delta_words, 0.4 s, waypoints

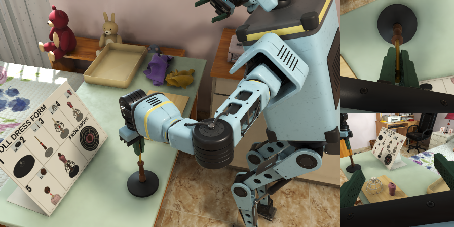R 146 642 1409, -81 7 -58, -58 -27 77, 110. L -120 850 784, -1 100 0, -73 0 -68, 7. Base. Camera 1040, -1 66 75, 100 2 0

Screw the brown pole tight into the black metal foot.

R right 0 L left 1 down 3 near 1 tipnear 1 cw 51 close 7 B500500500
